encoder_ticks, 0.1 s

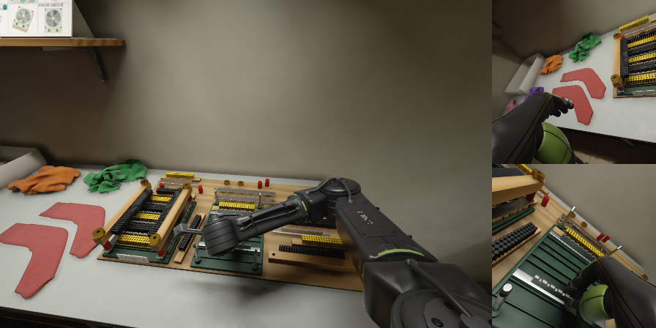R joints 71 40 -90 121 34 -106 116, 446 -181 62, 5 -3 -100, 79 -62 6, 0, tips 15 39 124, 24 54 126, 6 54 125, -10 43 56, -22 41 51. L joints 113 69 -97 117 76 -75 50, 473 290 263, 0 0 -100, -100 0 0, 96, tips 15 12 123, 21 -106 124, 4 -106 125, -13 -107 122, -28 -104 102. Torso joints 450. Base. Camera 100 -44 590, 73 -42 -54, -50 -87 0
2852,2505,1020,3425,2440,844,3364,0,15,39,124,24,54,126,6,54,125,-10,43,56,-22,41,51,3338,2835,941,3383,2914,1199,2622,96,15,12,123,21,-106,124,4,-106,125,-13,-107,122,-28,-104,102,450,0,0,2048

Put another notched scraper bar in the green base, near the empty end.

2853,2506,1020,3427,2439,844,3363,4,15,36,124,24,57,126,6,57,125,-10,43,56,-21,41,52,3338,2835,941,3383,2914,1199,2622,96,15,12,123,21,-106,124,4,-106,125,-13,-107,122,-28,-104,102,450,0,0,2048
